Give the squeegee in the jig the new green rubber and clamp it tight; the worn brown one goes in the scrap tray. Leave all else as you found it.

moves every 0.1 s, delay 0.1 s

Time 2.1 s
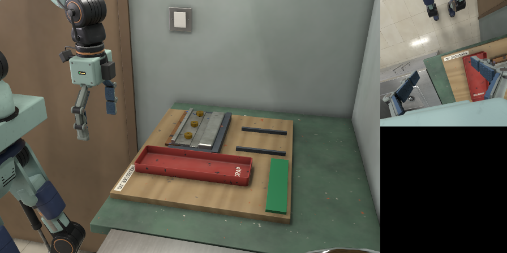C526 R443609476499600499528501596138e377503521

hold
B504501500
B514505500
B528509500
B541514500
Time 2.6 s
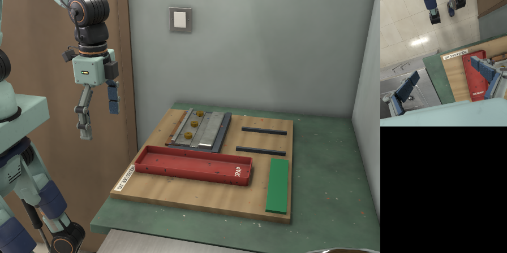C526 R446609476500600499528501596138e379503521

B551517500
B556518501
B556518501
B553517500
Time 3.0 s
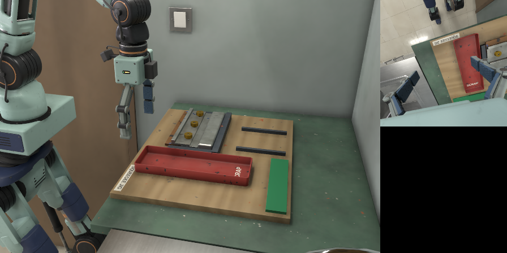C526 R470609477499600499527501596138e401503522

B546515500
B536512500
B522508500
B509503500
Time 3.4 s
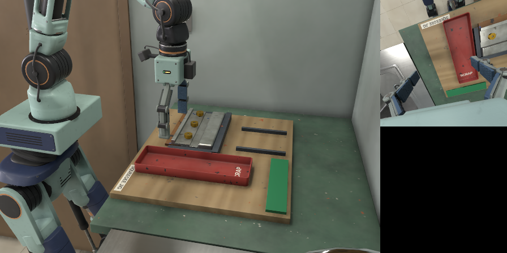C526 R490610478499600499527501596138e423503523

hold
hold
hold
hold
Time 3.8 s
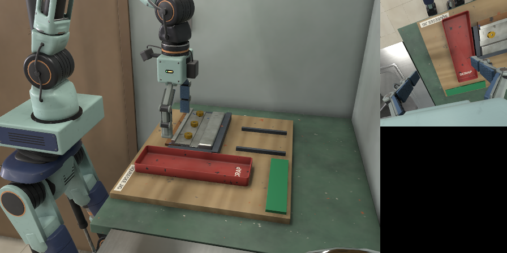C526 R491609478499600499527501596138e425503523

hold
hold
R501502509500515500460
R503505519500530500460
R504506527500541500460
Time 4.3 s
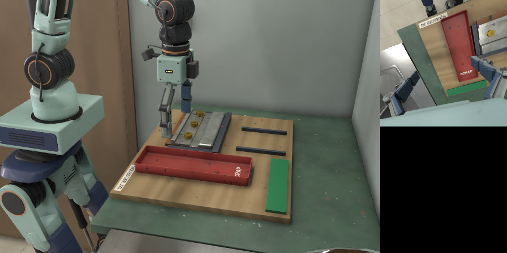C526 R491610479499600500536501593138e425503524

R504507531500548500460
R504507533500551500460
R504507533501552500460
R505507533501552500460
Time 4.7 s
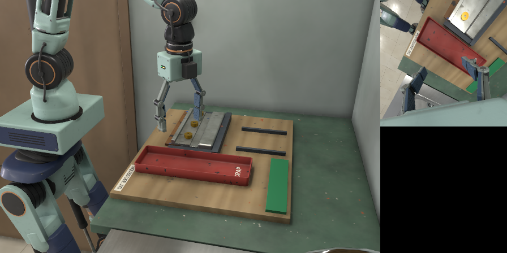C526 R493613492499600499587501550094e424503528

R505508532501551500460
R504508533500552500469
R504508533500552500500
R504508531501551500500
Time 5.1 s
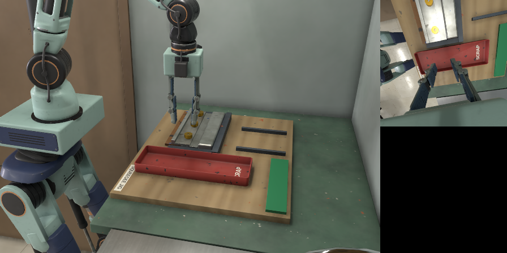C526 R496616506499600499597501474035e424502531

R504510530501551500500
R504513529500553500500
R504514525500550500500
R502512517501537500500
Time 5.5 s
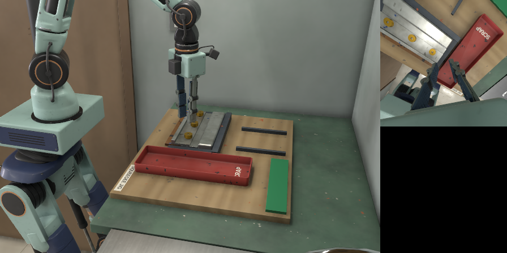C526 R498621520500600499551500414033e426503535

R501509510501523499500
R501507507500517499500
R501506506500516500500
R501507506500515501500
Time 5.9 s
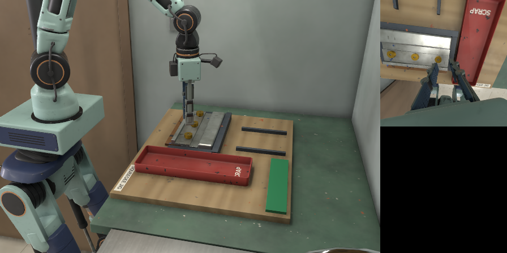C526 R499625525500600500510500401033e428504538

R500508506500515500500e506503514
R500508507500517500500e507506530
R501509507500518500500e509511542
R502510507500519500500e510515548
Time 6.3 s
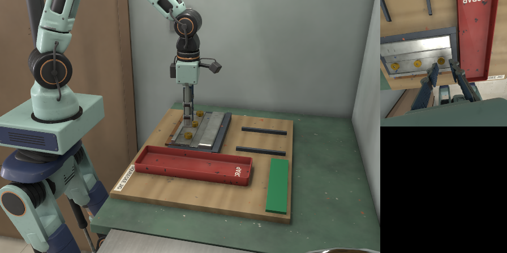C526 R499628528500600500486500401033e431505545

R502507504500514499500e506512535
hold
R500500499500501500500
hold
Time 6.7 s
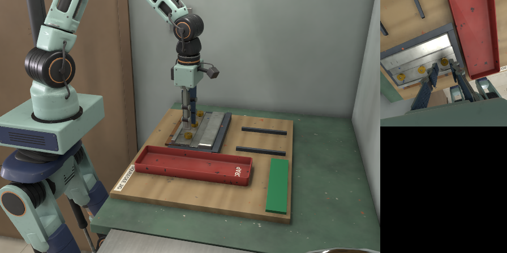C526 R499631530500600500467500406033e434510559

hold
hold
hold
R499507500e504505507
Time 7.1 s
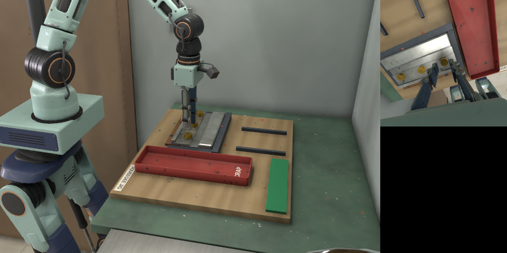C526 R499631530500600500467500406033e434510559

R498515500e508509514
R497517499e509510516
R498515499e509510514
R499512500e507507509
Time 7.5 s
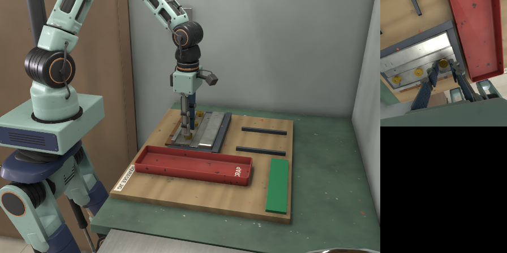C526 R498637530500600500467500406033e437513564

R499510500
hold
R500502500499500500482
hold
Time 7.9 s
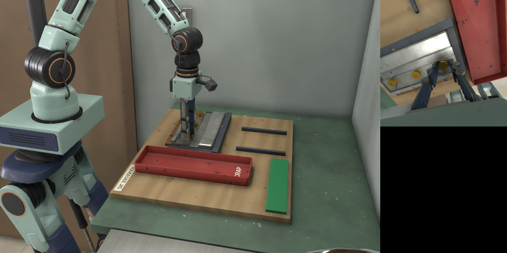C526 R498640530500600500467500406033e440516566

R500500500500500500500
hold
hold
hold
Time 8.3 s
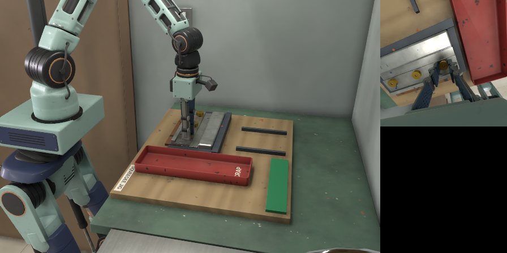C526 R498641530500600500467500406025e440516566

R500499499500496500500
R500499499500475500500
R500499499500453500500
R500499499500442500500
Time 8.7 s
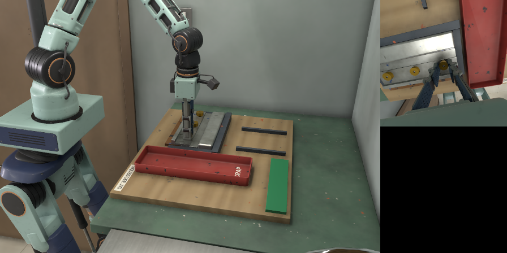C526 R498641530500600500491500400025e439515564

R499499500500440500500
R499499500500440500500
R499499500500440500500
R500499500500441499500
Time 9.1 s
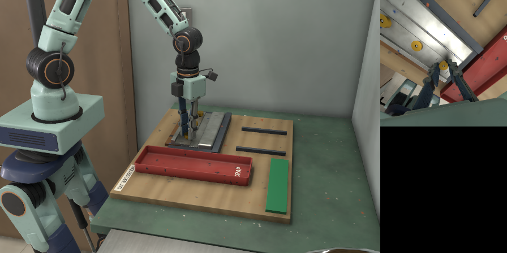C526 R498641530500600500572500431025e439511555

R500499500500440499500
R500499500500441499500
R500499500500440500500
R500499500500440500500
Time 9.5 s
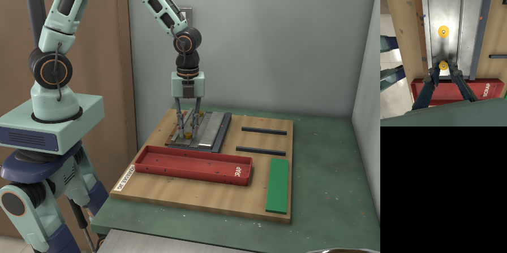C526 R498640530500600500599500514025e438509547

R500499500500440499500
R499499500500441500500
R499499500500441500500
R499499500500441500500
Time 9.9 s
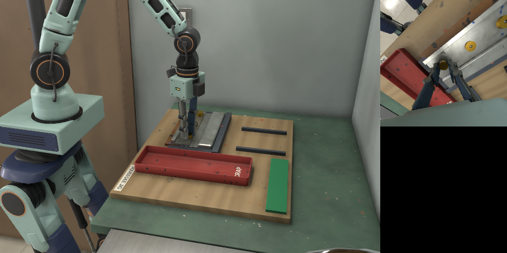C526 R498640530500600499551500586025e438508541

R500499500500440500500
R500499500500441500500e500499492
R500499500500441500500
R500499500500441500500
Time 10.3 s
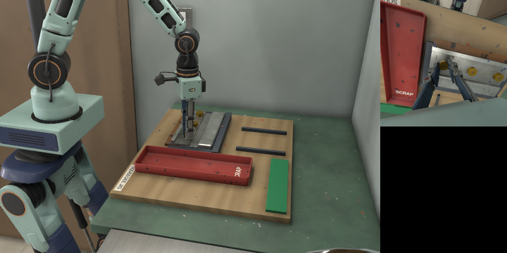C526 R498640530500600500464500593025e437507536

R500499500500441500500
R500499500500441500500
R499499500500441500500
R499499500500440499500
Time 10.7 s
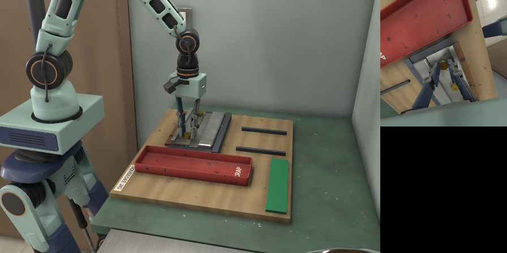C526 R498640530500600500405500530025e437507532

R499499500500440499500
R499499500500441500500
R499499500500441500500e499500493
R499499500500441500500
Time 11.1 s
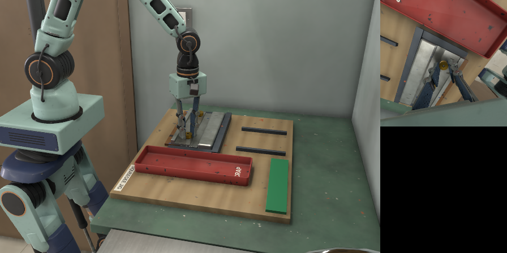C526 R498640530500600499417500445025e437507527

R499499500500442500500
R499499500501448500500
R499499501501454500500
R499499501501462500500e499503481
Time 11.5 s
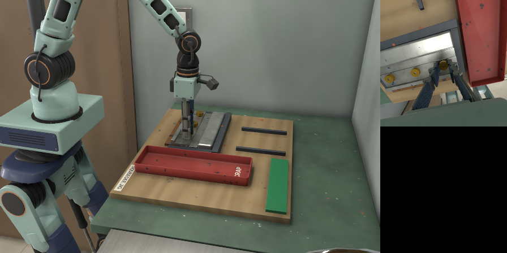C526 R499640530500600499485499401025e437508523

R499499501501479500500
hold
hold
R499499501501501500510
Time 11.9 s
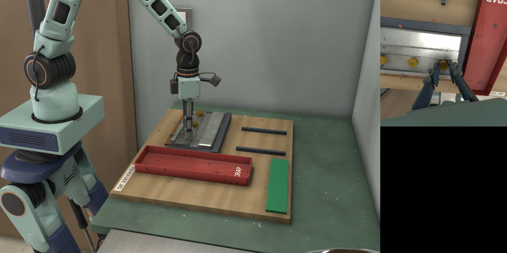C526 R499640530500600499512499401025e437509518

R499499501501501500509
hold
hold
R500501499500501500500
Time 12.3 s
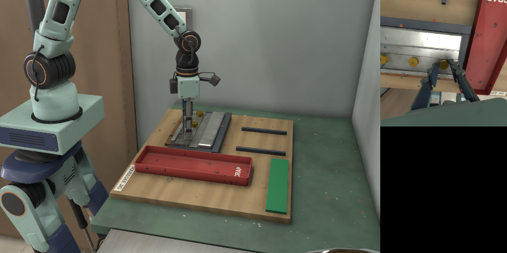C526 R498640530500600500512500401034e437508518

R500500499500518500500
R500500500500542500500
R501500500500556500500
R501500500500559501500
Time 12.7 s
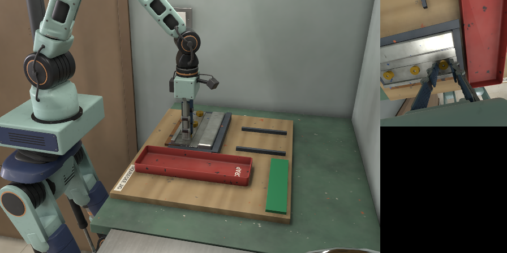C526 R498640530500600500471500404034e437508520

R501500500500559501500
R500500500500560500500
R500500500500559500500
R500500500500558501500
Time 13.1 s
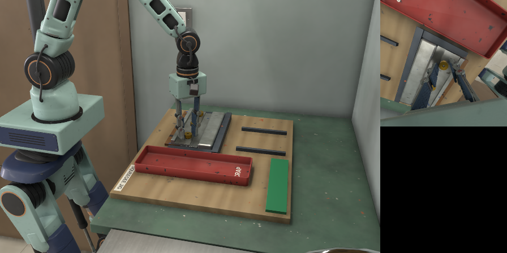C526 R498640530500600500407500463034e437508525

R501500500500560501500
R500500500500560500500
R500500500500560500500
R500500500500559501500
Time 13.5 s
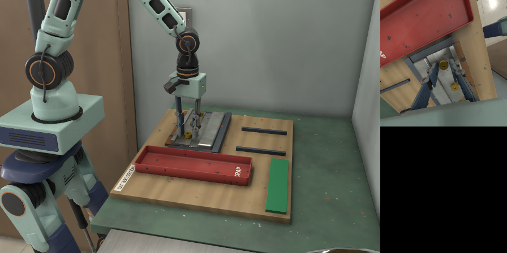C526 R498640530500600500413500550034e437507529

R500500500500559501500
R500500500500560500500
R500500500500559500500
R500500500500559500500
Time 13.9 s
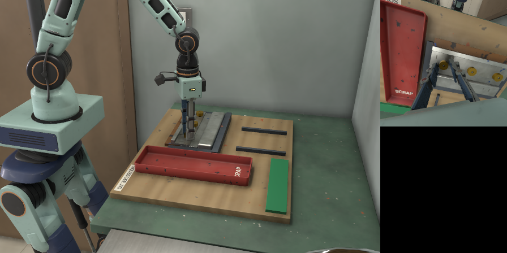C526 R499640530500600500485500599034e437507534

R500500500500559501500
R500500500500560501500
R500500500500559500500
R500500500500559500500
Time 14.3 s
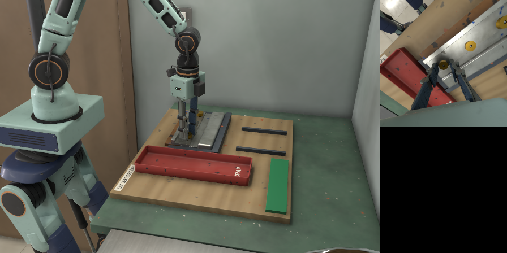C526 R499640530500600500568500573034e437508538

R499500500500559500500
R500500500500560500500e500501516
R500500500500559500500
R500500500500560500500
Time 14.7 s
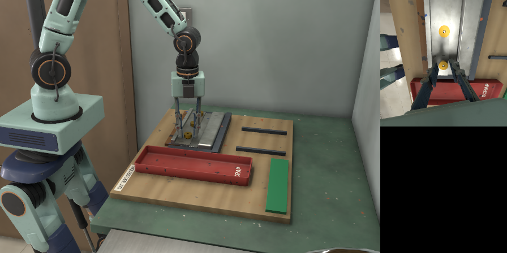C526 R498640530500600500600500493034e437508543

R500500500500560500500
R500500500500559500500
R500500500500560500500
R500500500500558500500
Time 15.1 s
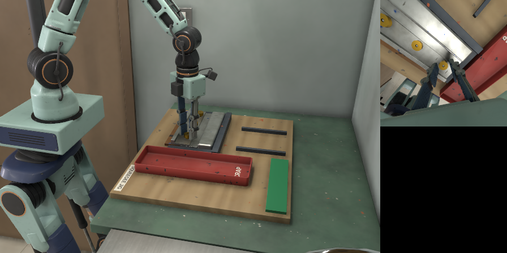C526 R498640530500600500556500417034e438509550

R500500500500541500500
R500501500500517500500
hold
R500500500500500500500
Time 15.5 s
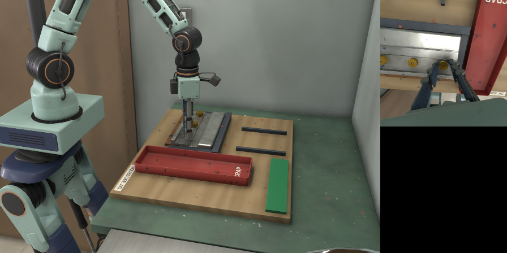C526 R498640530500600500511500401034e438511555

hold
R500500500500500500481
hold
R500500500
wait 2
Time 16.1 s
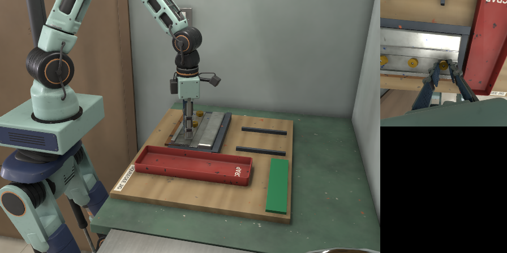C526 R498640530500600500511500401025e438511555

hold
R500500500500499500500
R500500500500482500500
R500500500500458500500
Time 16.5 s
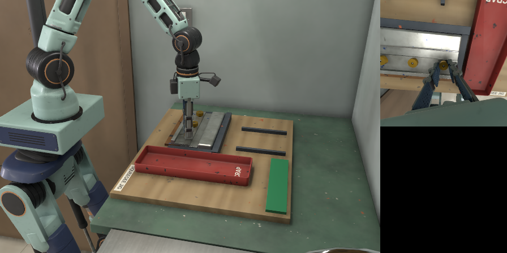C526 R498640530500600500511500401024e438511555

R500499500500444500500
R500499500500441500500
R500499500500440500500
R500499500500441499500
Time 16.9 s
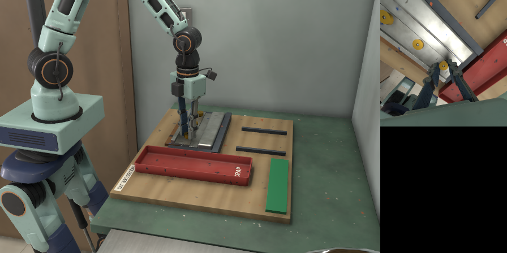C526 R498640530500600500576500435024e438509548

R500499500500441499500
R499500500500440500500
R499500500500441500500
R499499500500441499500
